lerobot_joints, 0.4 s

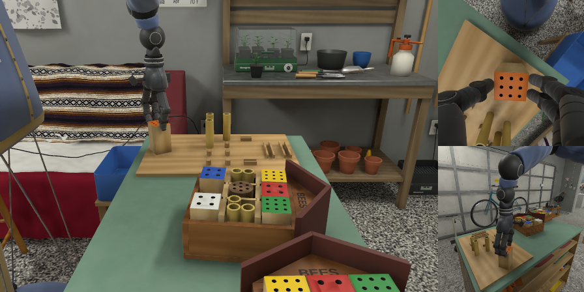R joints 115 3 -111 118 -62 14 84, 532 154 950, 0 0 -100, -50 86 0, 59, tips 0 -41 176, 15 40 178, -15 40 178. Torso joints 663. Base. Camera 719 -958 1319, 1 92 -38, 100 -1 0
{"j1.pos": 115.3, "j2.pos": 2.8, "j3.pos": -110.7, "j4.pos": 118.4, "j5.pos": -61.6, "j6.pos": 13.6, "j7.pos": 84.1, "grip.pos": 38, "thumb_x.pos": 0.0, "thumb_y.pos": -41.1, "thumb_z.pos": 176.4, "index_x.pos": 15.2, "index_y.pos": 39.8, "index_z.pos": 177.8, "middle_x.pos": -15.2, "middle_y.pos": 40.2, "middle_z.pos": 178.2, "t1.pos": 662.7, "forward.pos": 0.0, "left.pos": 0.0, "turn_left.pos": 0.0}

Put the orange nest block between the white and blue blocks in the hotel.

{"j1.pos": 115.6, "j2.pos": 3.0, "j3.pos": -110.4, "j4.pos": 118.4, "j5.pos": -61.8, "j6.pos": 14.0, "j7.pos": 84.1, "grip.pos": 26, "thumb_x.pos": 0.0, "thumb_y.pos": -10.8, "thumb_z.pos": 167.4, "index_x.pos": 15.2, "index_y.pos": 16.8, "index_z.pos": 172.1, "middle_x.pos": -15.2, "middle_y.pos": 16.9, "middle_z.pos": 172.2, "t1.pos": 662.8, "forward.pos": 0.0, "left.pos": 0.0, "turn_left.pos": 0.0}
